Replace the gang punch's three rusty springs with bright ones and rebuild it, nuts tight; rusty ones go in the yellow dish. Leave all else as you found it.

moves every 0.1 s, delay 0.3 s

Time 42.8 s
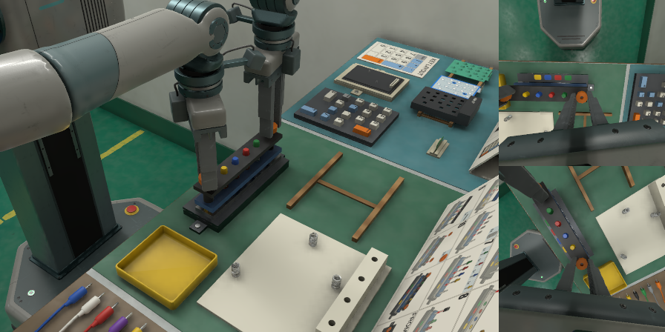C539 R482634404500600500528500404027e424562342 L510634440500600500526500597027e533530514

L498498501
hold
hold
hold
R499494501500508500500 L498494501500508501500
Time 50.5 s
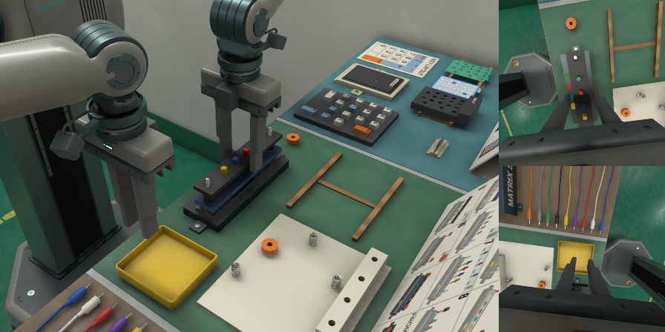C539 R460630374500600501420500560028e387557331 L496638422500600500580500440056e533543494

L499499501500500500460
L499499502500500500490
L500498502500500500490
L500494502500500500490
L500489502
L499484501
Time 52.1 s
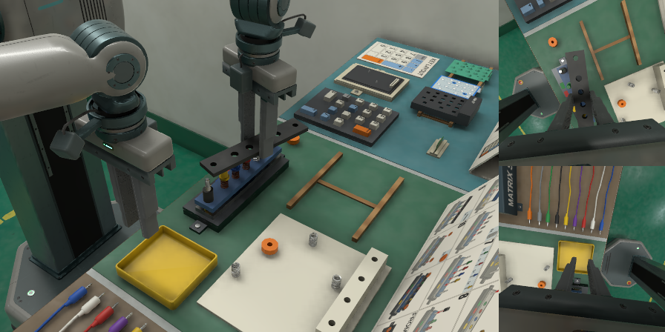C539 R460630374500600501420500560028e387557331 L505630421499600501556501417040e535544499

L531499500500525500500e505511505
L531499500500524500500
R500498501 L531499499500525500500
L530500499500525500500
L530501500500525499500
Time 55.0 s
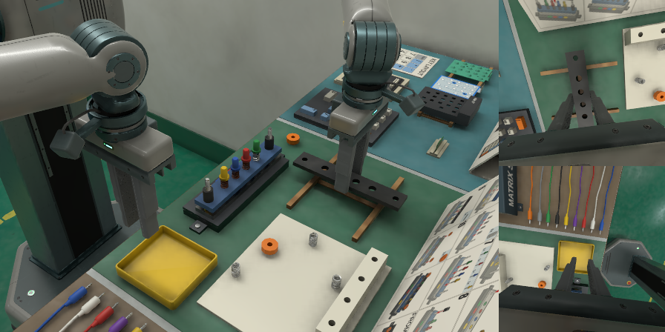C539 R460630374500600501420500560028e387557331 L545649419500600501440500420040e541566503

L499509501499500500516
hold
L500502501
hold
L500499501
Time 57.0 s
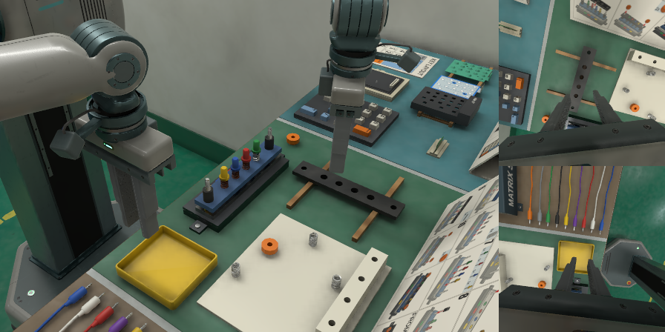C539 R460630374500600501420500560028e387557331 L537633420500600500487500401056e540554505

L467496506500475501500
L467498506500475500500
L467498505500475500500
L466499505500475500500
L466499505500475501500
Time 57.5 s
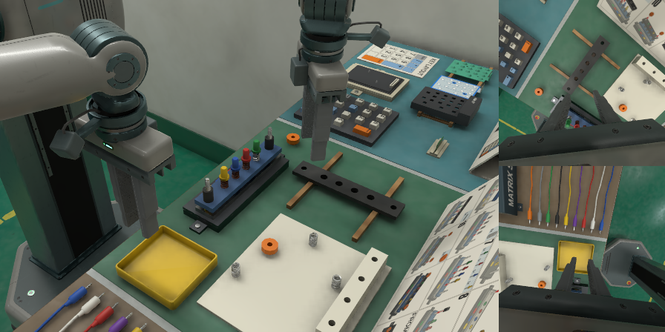C539 R460630374500600501420500560028e387557331 L523629422500600500525500403056e538548505

L466499505500475501500
L467499505500475501472
L467499506500475500500e493488491
L467500506500476500500e492487490
L470501505500477500500
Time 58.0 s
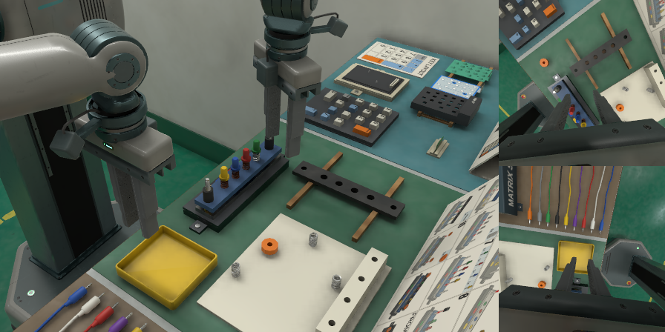C539 R460630374500600501420500560028e387557331 L510629424500600500556500417044e536544503

L475502505500480501500
L483505503500486501500
L491506503
L496505502
hold
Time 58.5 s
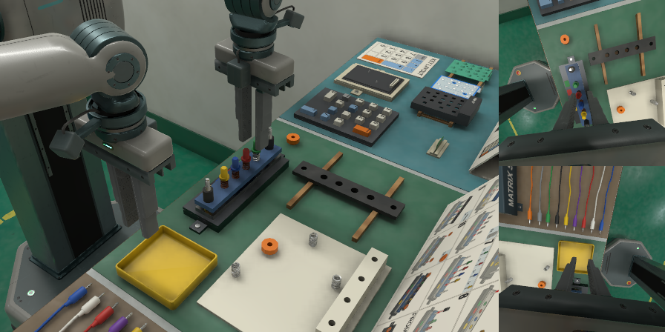C539 R459630374500600501420500560028e387557331 L500630425500600500577500436028e534540500

L499501501
hold
hold
hold
hold
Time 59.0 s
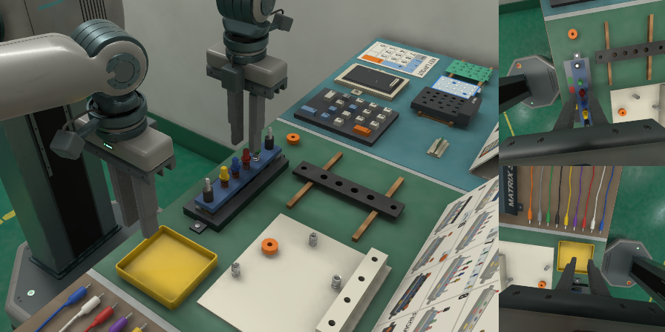C539 R460630374500600501420500560028e387557331 L498632425500600500580500440028e534540499

L500505501
L500511501
L500516502
L500516502
hold
L499505501
hold
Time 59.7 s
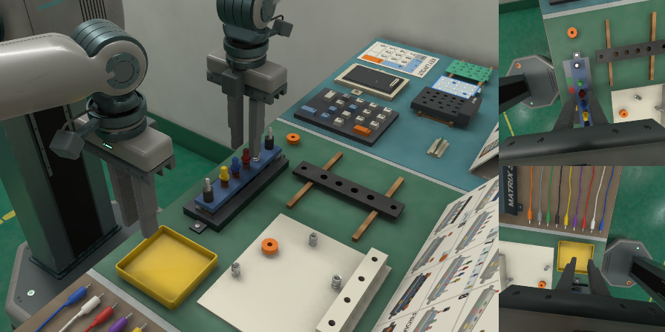C539 R460630374500600501420500560028e387557331 L498635425500600500580500440028e534543498

L499500501500500500472
hold
hold
hold
hold
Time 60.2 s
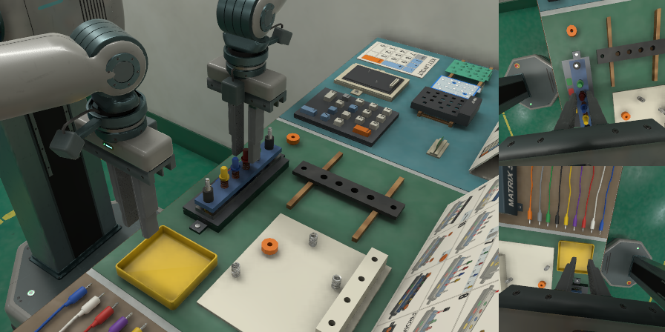C539 R460630374500600501420500560028e387557331 L498637425500600500580500440011e534544498

L500494501
L500487501
L500475501
R500499502 L500465502
R503499506 L503460506e496479513
R507499512 L507461513e497479519
R515499523 L516471525
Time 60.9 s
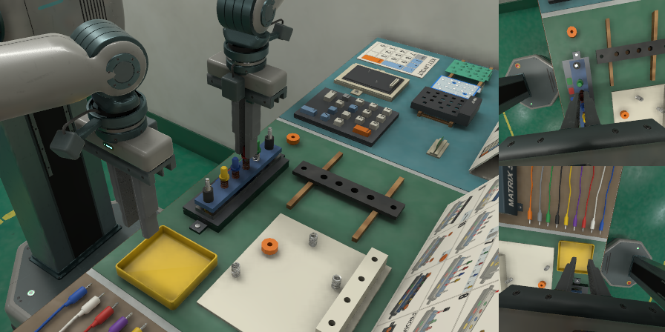C539 R460630374500600501420500560028e387557331 L498633425500600500580500440010e534541499

R523499534 L525482536
R531499545e554491517 L533492546
R536499551 L537497552
R538499555 L538499555e511508561
R539499556 L538499556e508508563
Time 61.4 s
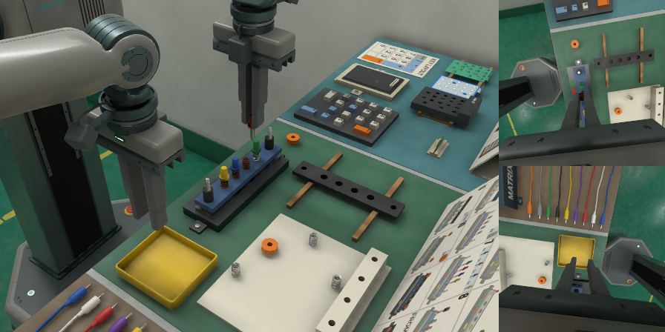C539 R465630381500600500420500560028e398555333 L504621433500600500580500440010e535536512

R539499556 L538499556
R539499556 L537499555
R539499556 L535499551
R538500555e555498540 L531499546
R534502551 L524499536
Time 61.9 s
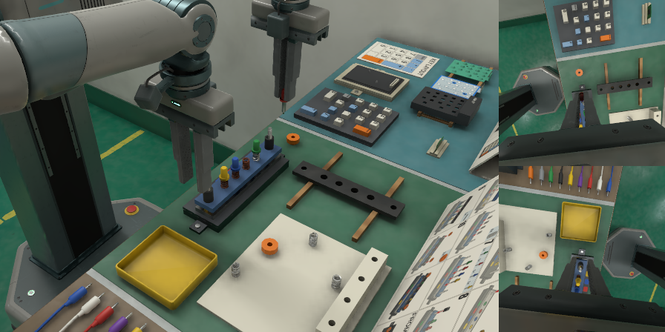C539 R481630402499600500420500560028e424552345 L520621454500600500580500440010e539539538

R529506544 L517499526
R521513531 L509499514
R513519519
R505519508 L500499501
R501514503
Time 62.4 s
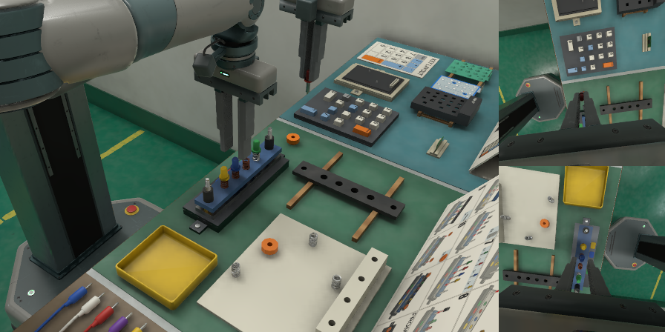C539 R496631422499600500420499560028e443552359 L531621470499600500580500440010e539544554

R499507501
hold
hold
hold
hold
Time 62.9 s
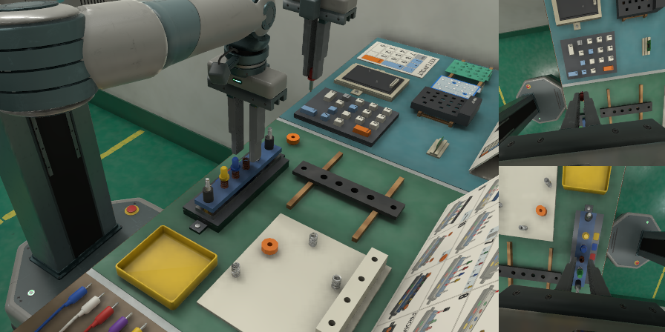C539 R498637426500600500420500560028e446555360 L532621470500600500580500440010e539544554

hold
R499499500
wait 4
R498499498 L498499498
hold
hold
L498498499
hold
hold
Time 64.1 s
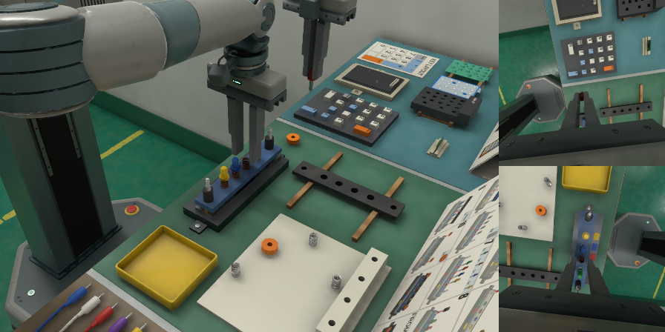C539 R498637425500600500420500560028e446555360 L531621470500600500580500440010e539544554

R498505500
R498510499
R498514499
R498513499
hold
R499504500
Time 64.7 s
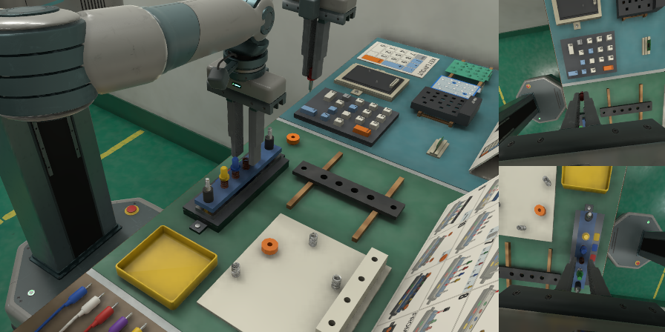C539 R498640425500600500420500560028e446557360 L531621470500600500580500440010e539544554

R499501500
R499500500500500500472
hold
hold
hold
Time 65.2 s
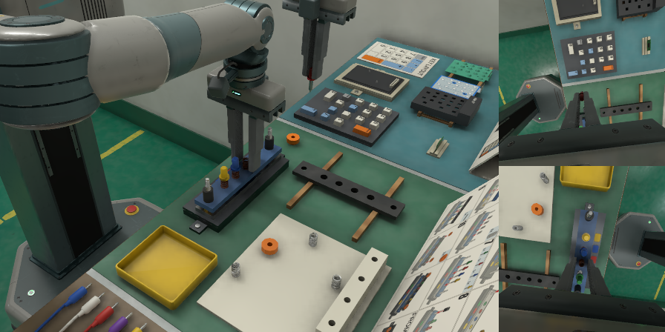C539 R498642425500600500420500560013e446558360 L531621470500600500580500440010e539544554

R498498500
R498494500
R499487500
R499474499
R498463498e494478501
R494462493e489477497 Le500499498
R488468486
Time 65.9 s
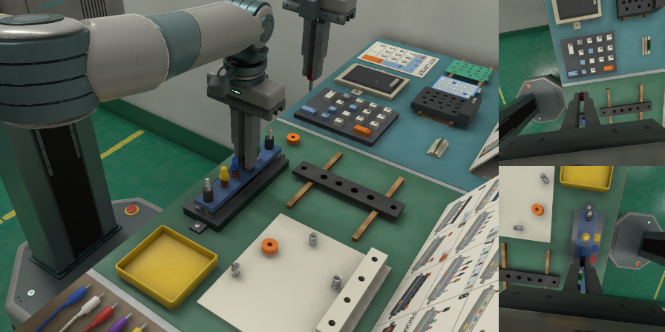C539 R498639425500600500420500560013e446557360 L531621470500600500580500440010e539544554

R478480471
R469490458
R461496447
R458500443e444505459
R457504441e441507461
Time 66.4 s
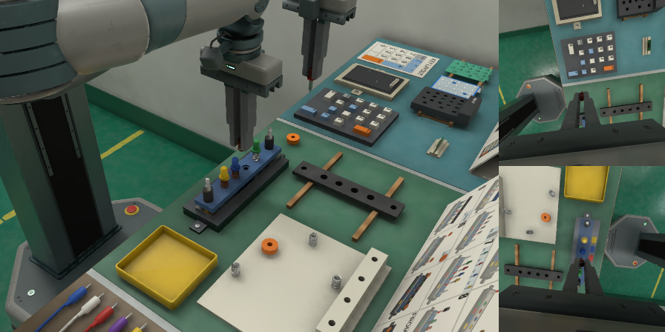C539 R493628418500600500420500560013e437550354 L531621470500600500580501440010e539543554

R459510440
R462519440
R466526440
R468530441
R470530443e448523479
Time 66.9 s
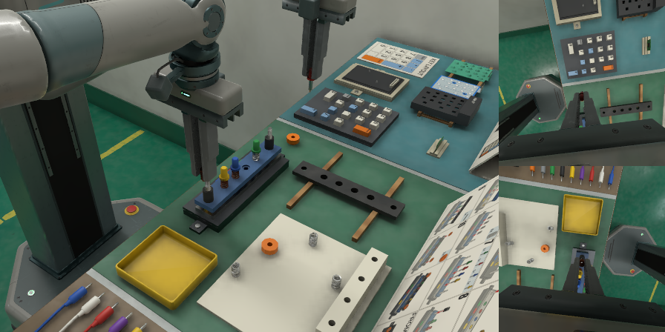C539 R478630397500600501420500560013e413553339 L531621470500600500580500440010e539543554

R473527450e454518484
R478522460
R485516474
R491511485
hold
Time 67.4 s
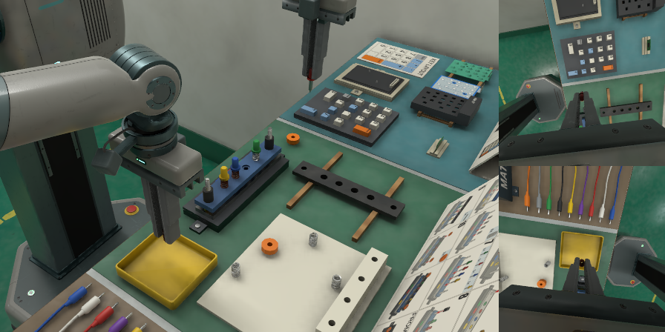C539 R465642373500600501420500560013e392562330 L531621470500600500580500440010e539543554

hold
hold
hold
hold
hold
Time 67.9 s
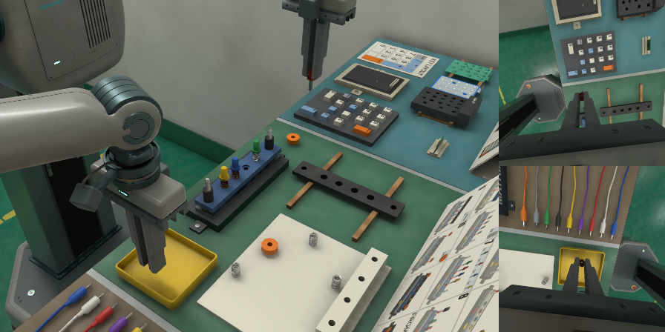C539 R463645369500600500420500560013e389564330 L531621470500600500580500440010e539543554

hold
hold
hold
R500499502
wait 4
R500503501
R500507501
R500513501
R500516501
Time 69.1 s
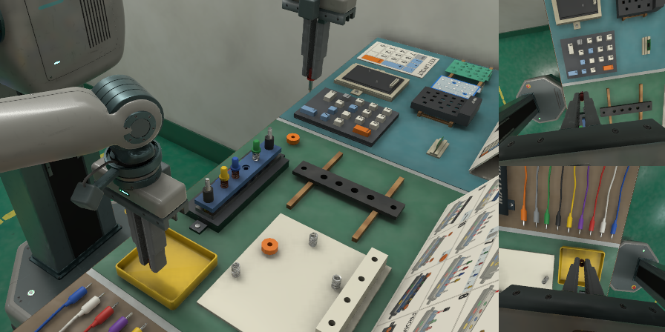C539 R463646370500600500420500560013e389564330 L531621470500600500580500440010e539543554

R499515501
R499511501500500500516
R499506500
hold
hold
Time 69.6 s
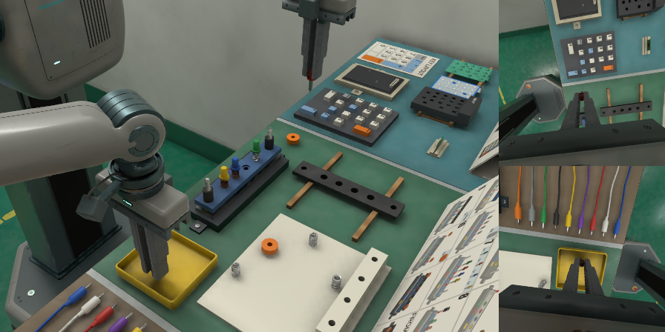C539 R463651370500600500420499560028e390567329 L531621470500600500580500440010e539543554

R499499500
R499494501
R500487501
R503478501
R508473501
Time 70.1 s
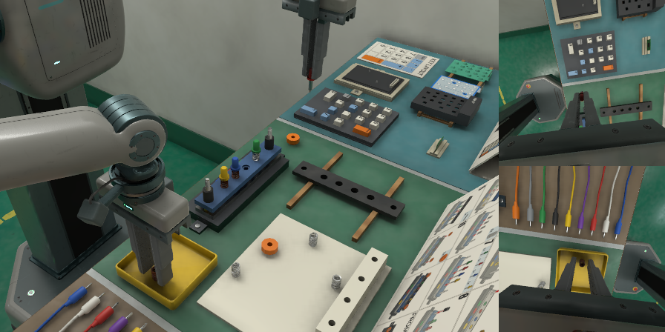C539 R463651370500600500420499560029e390568329 L531621470500600500580500440010e539543554

R520477502
R534485503e532490509
R548493504e546495513
R558497504e554497517
R558498505e552499518
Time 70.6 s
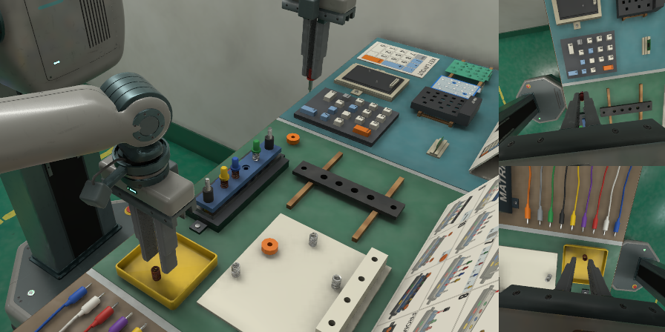C539 R468644370500600501420499560029e394564331 L531621470500600500580500440010e539543554

R552500505
R539502504
R525505502
R513507501
R506507500
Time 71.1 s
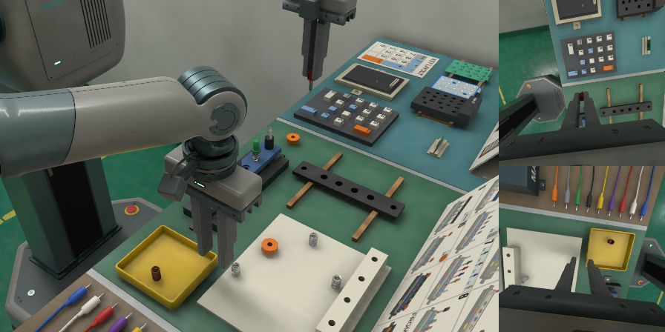C539 R490643371499600501420499560029e413563337 L531621470500600500580501440010e539543554

R502505500
hold
hold
hold
hold
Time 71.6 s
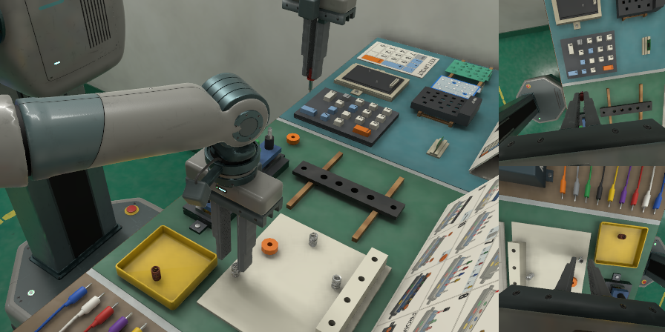C539 R493646371499600500420499560029e416564338 L531621470500600500580500440010e538543554

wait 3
R500505500
R500511500
R500515500
R500515501
R500510501
hold
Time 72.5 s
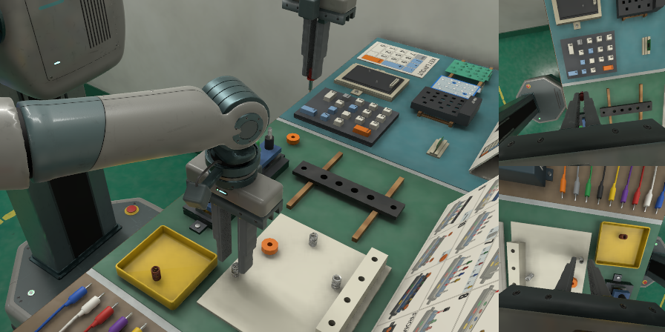C539 R493648371500600500420499560029e417566338 L531621470500600500580500440010e539543554

hold
R499500500500500500471
hold
hold
hold
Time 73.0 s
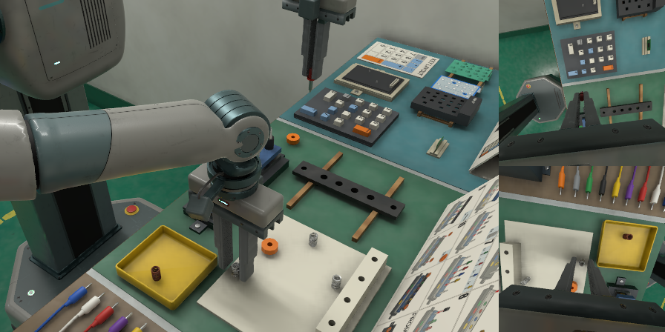C539 R494651371500600500420499560029e417568338 L531621470500600500580500440010e539543554

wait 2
R499498501
R499493501
R499486501
R499477502
R499470506
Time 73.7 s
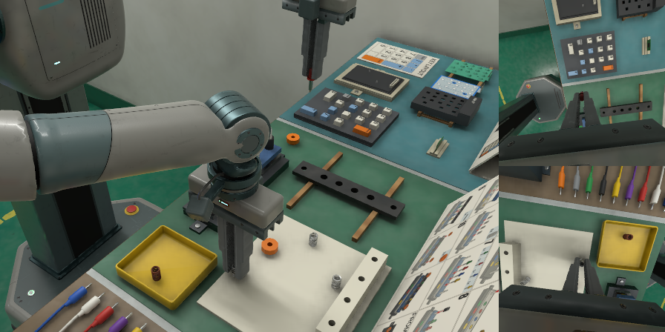C539 R494651371499600500420499560012e417568338 L531621470500600500580500440010e539543554

R500470518
R501474532
R502477548e523483515
R503478559e528482519
R503477564e532481523
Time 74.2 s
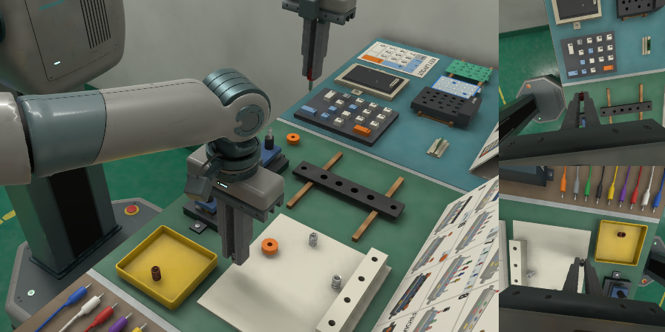C539 R494641376500600500420500560012e418562339 L531621470500600500580500440010e539543554

R503477567
R503477567
R503478567
R502483566
R502490562
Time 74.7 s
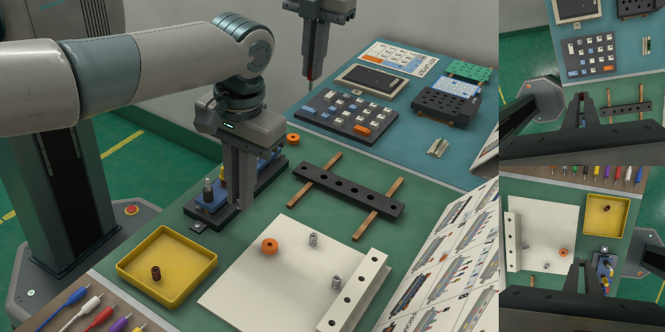C539 R496634398500600500420500560012e430555348 L531621470500600500580501440010e539543554

R501504550
R500516535e522506519
R499526520
R499530509
R499525503
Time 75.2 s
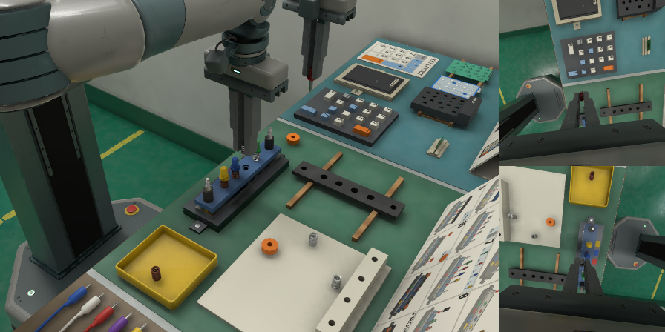C539 R498631423499600500420499560012e443552359 L531621470500600500580500440010e539543554

R499517501
R499508500
hold
hold
hold
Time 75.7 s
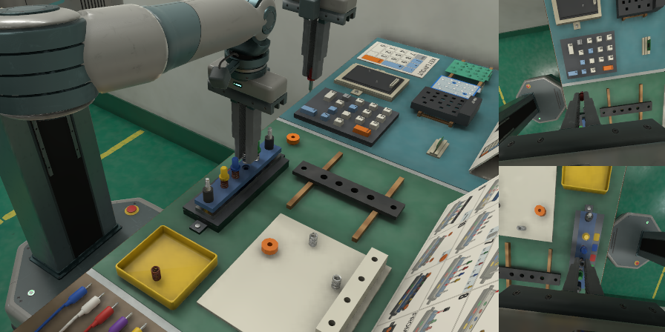C539 R498639425499600500420499560012e446557360 L531621470500600500580501440010e539543554

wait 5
R498500499
hold
hold
R498499499
hold
hold
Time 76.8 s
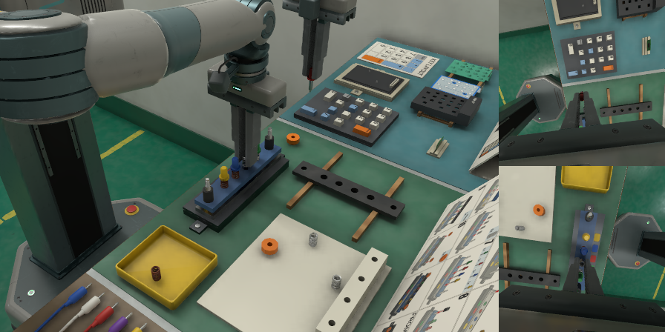C539 R498640425499600500420499560012e446557360 L531621470500600500580500440010e539543554

R499500500
R499502501
R499504501
R499505501
R499504500
R499504500
hold
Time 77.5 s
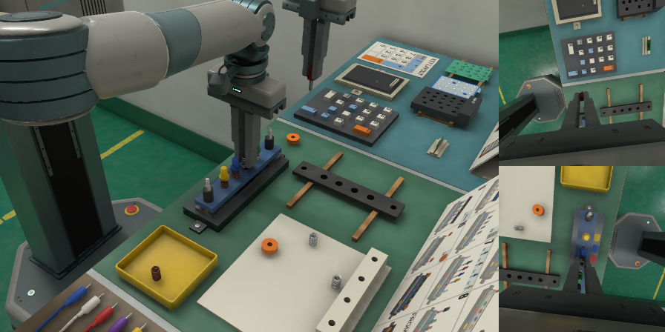C539 R498642425499600500420499560012e446558360 L531621470500600500580500440010e539543554

hold
hold
hold
R498499500500500499516
hold
hold
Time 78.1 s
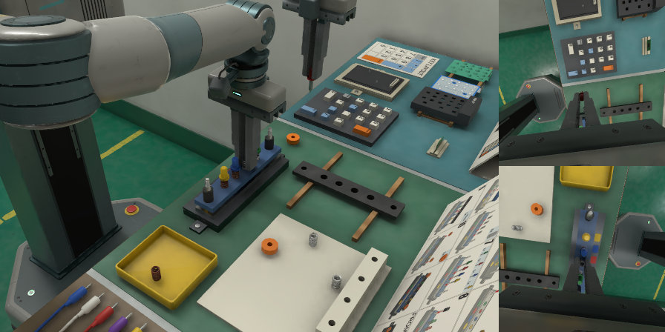C539 R498643425499600500420499560012e446558360 L531621470500600500580500440010e539543554

R499499499500500500500
R499496500
R499491500
R498481499 L497499498
R497470496 L494499494
